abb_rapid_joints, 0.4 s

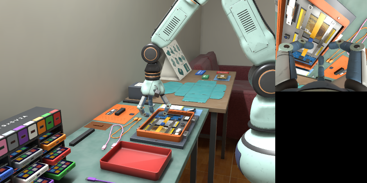R joints -7 10 122 -3 38 9, 367 44 70, 0 -1 -100, 100 -1 0, 44, tips 0 -30 133, 26 15 133, -26 15 133. Torso joints 192. Base. Camera 43 994 445, 37 -89 -26, -93 -37 -3
MoveAbsJ [-6.8,10.2,121.8,-2.5,37.6,9.4], vmax, fine, tool0;
g_MoveTo 44.2;
Set_thumb [0.0,-30.2,132.6];
Set_index [25.9,14.8,132.8];
Set_middle [-26.2,15.1,133.0];
Set_torso [191.7];
Set_base [0.0,0.0,0.0];

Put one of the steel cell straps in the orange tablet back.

MoveAbsJ [-6.6,4.8,134.6,-2.0,31.5,8.8], vmax, fine, tool0;
g_MoveTo 43.9;
Set_index [26.0,14.9,132.7];
Set_middle [-26.4,15.1,132.9];
